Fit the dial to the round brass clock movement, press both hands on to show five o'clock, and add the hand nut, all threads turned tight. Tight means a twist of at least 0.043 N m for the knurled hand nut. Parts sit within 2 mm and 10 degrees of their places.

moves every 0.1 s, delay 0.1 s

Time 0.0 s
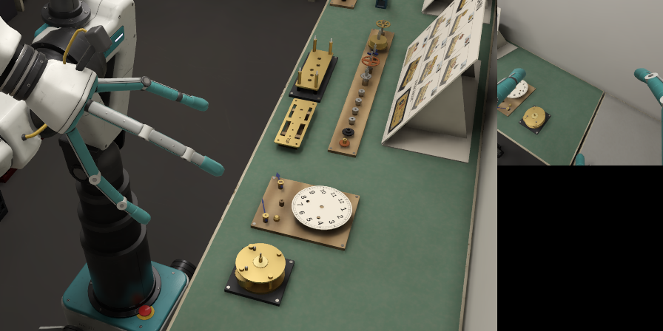C543 R480640405579561499483520404175t500404700i583548700m417548700e377667384

R499499502
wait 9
B500500505
B500500519
B500500536
B500500551
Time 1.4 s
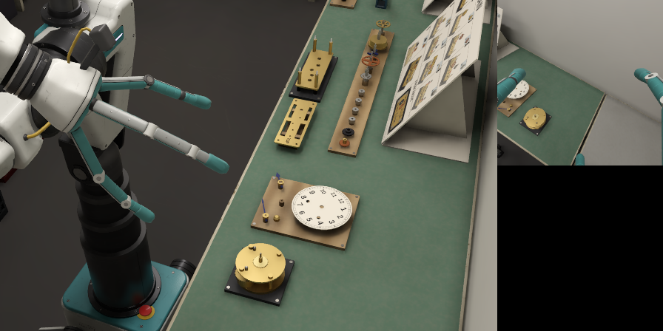C543 R484640407579561502487520403175t500404700i583548700m417548700e385667382

B500500560
B500500563
R499498502 B500500561
B500500552
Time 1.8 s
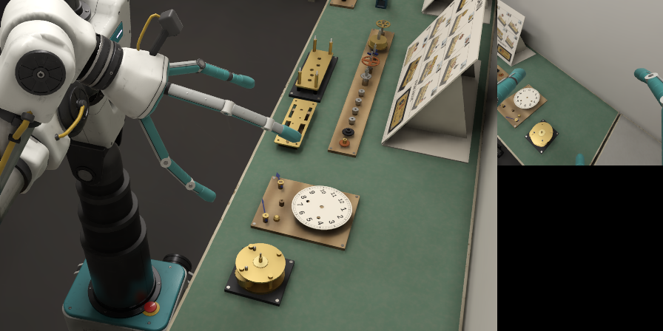C543 R502640419578562514502520402175t500404700i583548700m417548700e405666379

B500500538
B500500520
hold
hold
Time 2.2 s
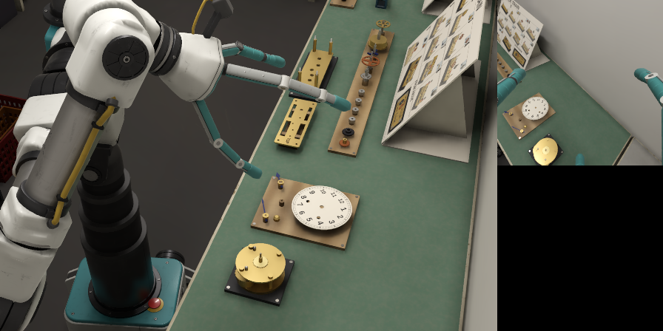C543 R515640431575562523514520403175t500404700i583548700m417548700e422667379

hold
hold
hold
hold
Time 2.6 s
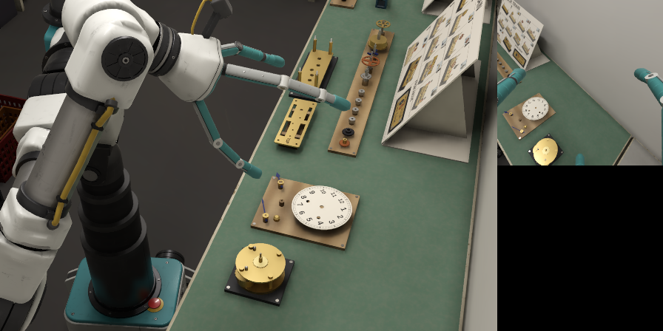C543 R514640430575561523514520403175t500404700i583548700m417548700e422667378

R507514519t500503500i497499500m503499500
R515530536t500509500i492496500m508496500
R521543548t500512500i490494500m510494500
R521546550t500511500i491494500m509494500
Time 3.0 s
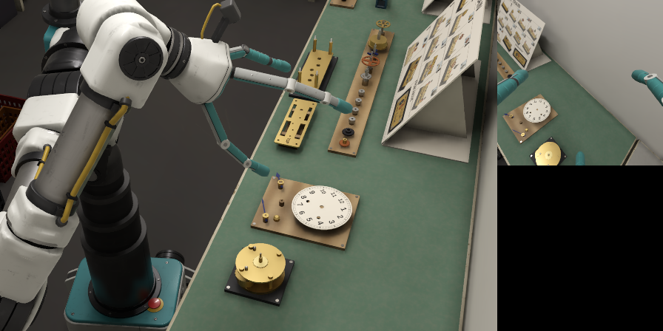C543 R518646437575562523513520403166t500410700i577545700m423545700e423667378

R520548549t500511500i491494500m509494500
R519549547t500504501i494497501m505497501
R519552545t500523502i471484502m529484502
R518553543t500502500i498499500m502499500
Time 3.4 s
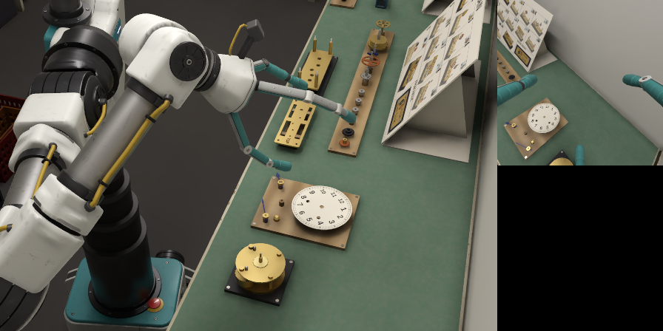C543 R526664454575562523513520403143t500422700i567539700m433539700e423664379

R517555541500499501500t500500498i502501498m499501498
R516555538499499504500t500493498i511506498m489506498e513453508
R515554534496500512500t500498499i504502499m496502499e531432517
R515552531493500521500e550419529
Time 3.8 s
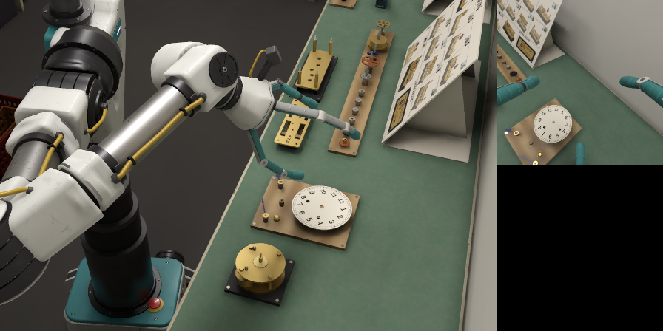C543 R532684467573564522513519403134t500426699i563537700m437537700e425650380

R516552528491500529500e567422541
R516552525490500533500e577437549
R514552521489500536500e582459552
R513553517489499536500
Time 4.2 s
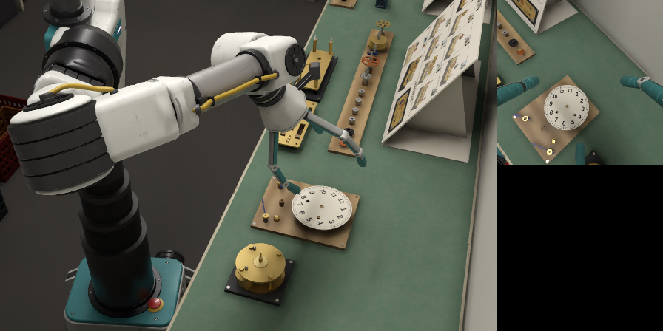C543 R536705476546588513507512401135t500426699i564537700m436537700e448621395

R511551513490499535500e581505544
R508548509491500532500e573521537
R504534506494500522500e550522524
R500517503497500511500e525514512
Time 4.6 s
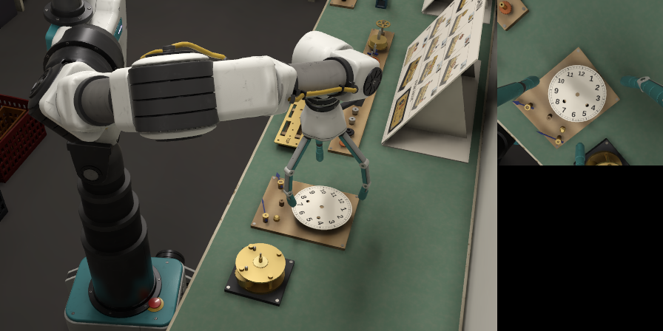C543 R537725479503600501504501400135t500426699i564537700m436537700e482620415

hold
hold
R499499501
R500500501
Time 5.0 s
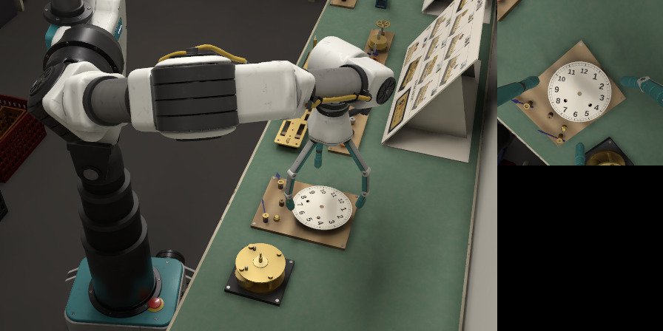C543 R537726479500600500504500400135t500426699i564537700m436537700e483621415

hold
hold
R498498502
hold
hold
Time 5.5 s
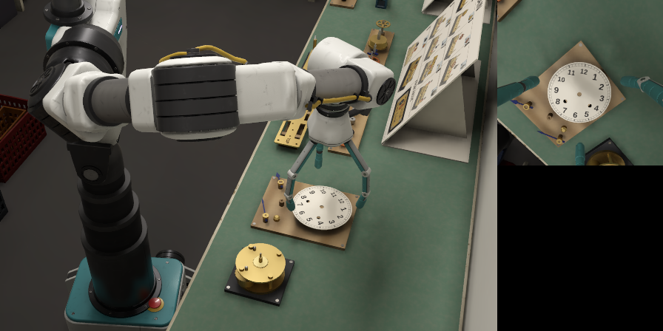C543 R537726479500600500504500400135t500426699i564537700m436537700e483621416

hold
hold
R500511502
R501522502499500501500
R501530502
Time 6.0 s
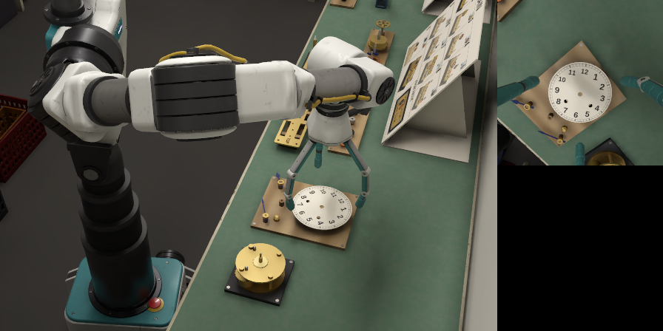C543 R537727480500600500504500400135t500426699i564537700m436537700e484621416

R501528502
R500523502
R499517501
R499510501
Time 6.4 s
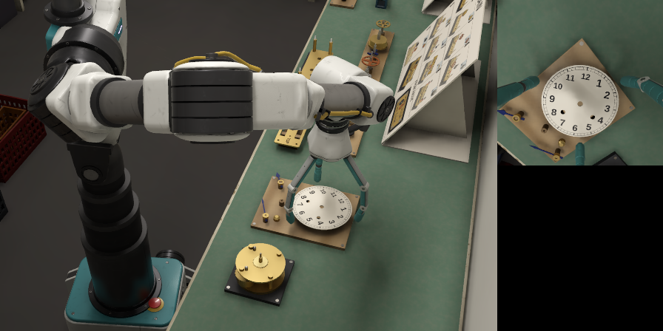C543 R537738480499600499504499400135t500426699i564537700m436537700e489625418

hold
hold
hold
Rt500503500i498499500m502499500
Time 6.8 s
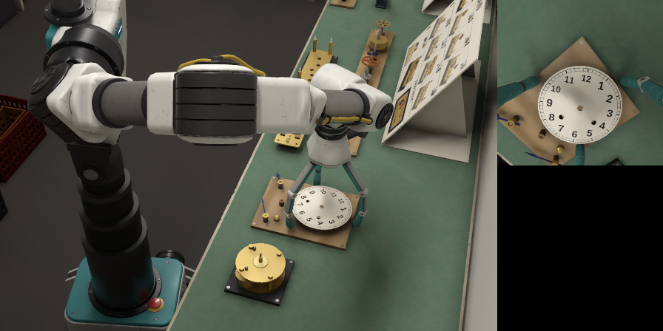C543 R537740480499600499504500400135t500426699i564537700m436537700e489625418

Rt500509500i494496500m506496500
Rt500501500i499500500m501500500
Rt500503500i496498500m504498500
Rt500503500i499499500m501499500
Ri497498500m503498500
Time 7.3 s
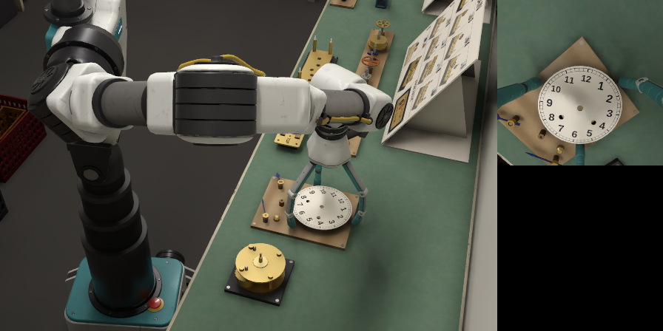C543 R537740480499600500504500400124t500432699i559534700m441534700e489625418

Rt500505500i496498500m504498500
Rt500503500
Ri496498500m504498500
Rt500504500i497498500m503498500
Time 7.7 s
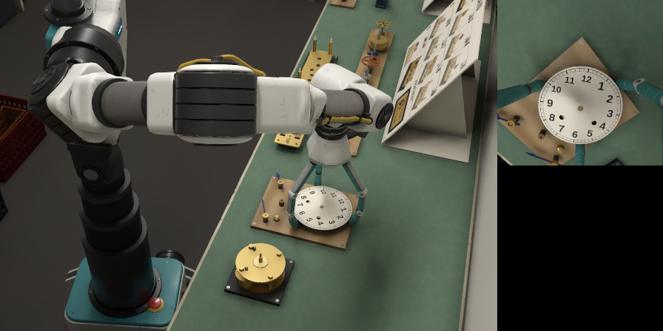C543 R537740480499600500504500400114t500437699i555532700m445532700e489625418

R499498501t500501500i499499500m501499500
R499495501t500504500i497498500m503498500
R499492501t500502500
R499487501t500503500
R498483500500501500500t500502500i498499500m502499500
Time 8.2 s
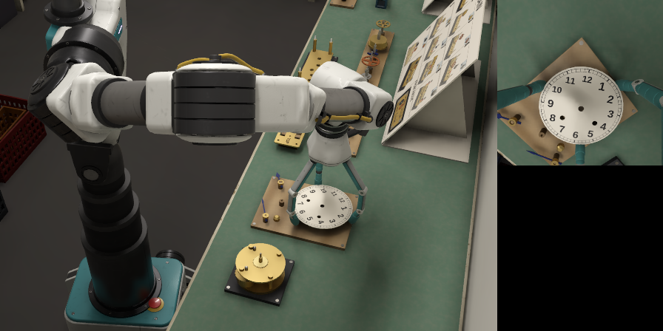C543 R537739480499600500504500400112t500438699i554531700m446532700e489625418

R492475492500505500500e483495486
R484468483500510499500t500501500i499499500
R475466472500515500500m501499500
R469469464500519500500
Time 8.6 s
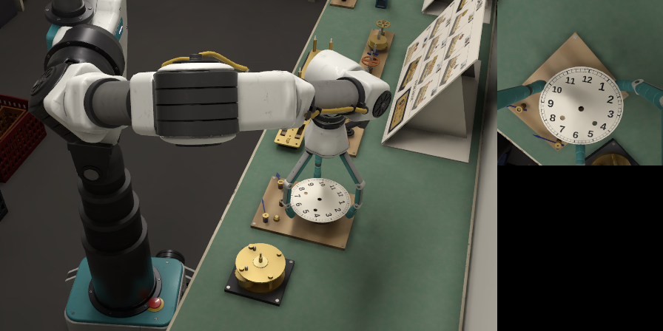C543 R533728474500600500494500400112t500438699i554531700m446532700e479621412

R466479459500522500500i499500500
R464488456499523500500
R462495455499524500500
R462498456499524501500e447524462
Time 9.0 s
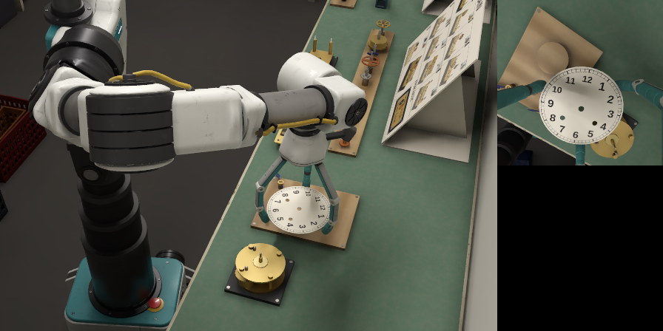C543 R522723461501600500471500404113t500438699i554532700m445532700e466621402

R466502461500522501500e451528466
R471506466500519501500e457531471
R476509471499515500500e464530477
R479510477499513500500
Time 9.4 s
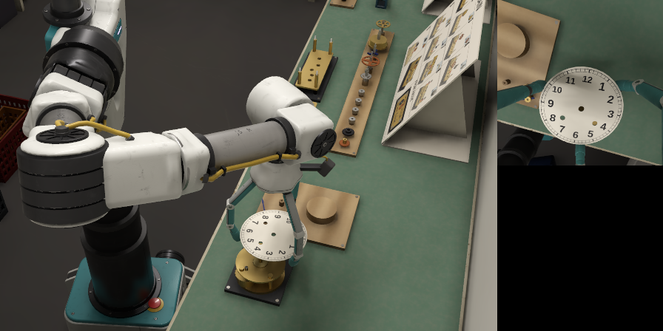C543 R510725445500600501445501416113t500438699i554532700m445532700e444632388

R486506486
R493503494499504501500m501500500
R498500500499501501500
hold
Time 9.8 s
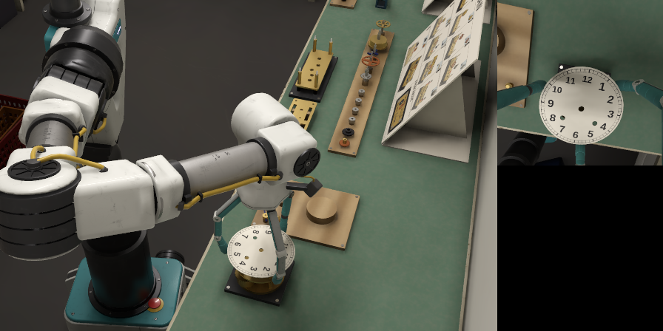C543 R506727441500600500439500421113t500438699i554532700m445532700e440637385

Rm501499500
R499498501
hold
hold
R500498501
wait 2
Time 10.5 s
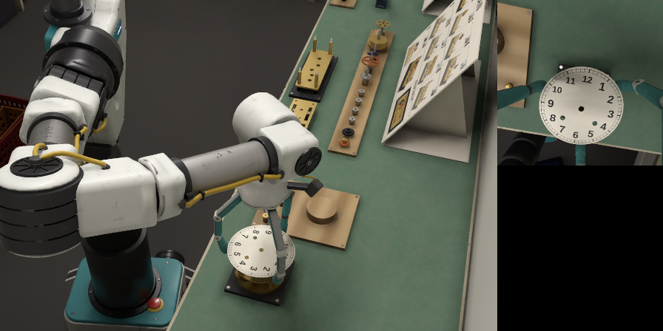C543 R506727441500600500439500421113t500438699i554532700m445532700e440636386

hold
R498502502
R498505502
R498507503
R499508502501500500500
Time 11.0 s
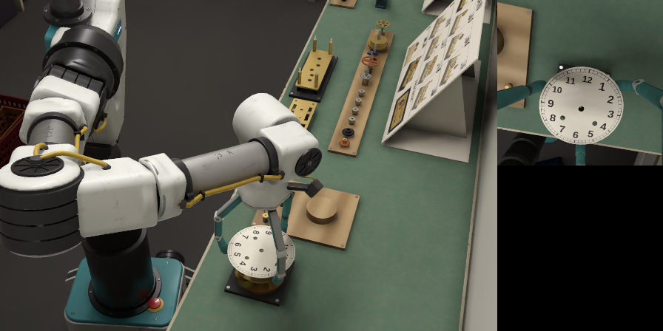C543 R506728442500600500439500421113t500438699i554532700m445532700e441636386

R499508502
R499508501
R499507501
R499506502
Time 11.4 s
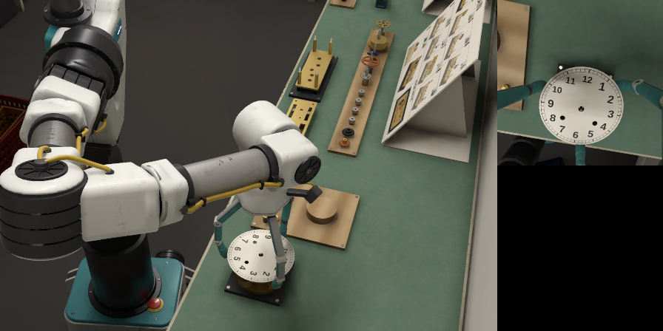C543 R506731442500600501439500421113t500438699i554532700m445532700e441637385

R499505502
R499504501
R499503501
hold
